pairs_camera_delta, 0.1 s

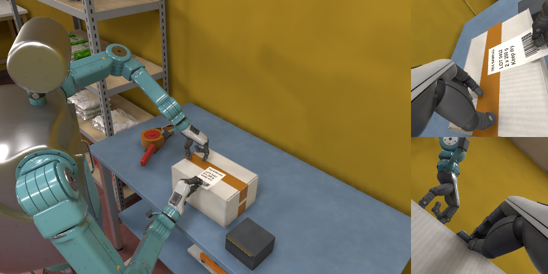R -30 162 1189, 60 -20 78, 18 -91 -37, 0, tips 15 39 124, 20 49 125, 4 50 125. L -32 79 1305, -3 83 56, -99 -10 9, 22, tips 15 -21 124, 15 -73 125, 7 -43 74. Base. Camera 1707, 2 -83 -56

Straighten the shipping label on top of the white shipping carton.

R: position x=+2 y=-8 z=-5 rotation rx=+0.0 ry=+0.1 rz=+0.1 thumb thumb_x=+3 thumb_y=+18 thumb_z=-7 index index_x=+1 index_y=-11 index_z=-5 middle middle_x=+1 middle_y=-5 middle_z=-3 | L: position x=-1 y=+3 z=+2 rotation rx=+0.1 ry=-0.3 rz=+0.5 grip=+3 thumb thumb_x=+0 thumb_y=+0 thumb_z=+0 index index_x=+0 index_y=-6 index_z=+0 middle middle_x=+0 middle_y=+0 middle_z=+0 | base forward=+0 left=+0 turn_left=+0.0
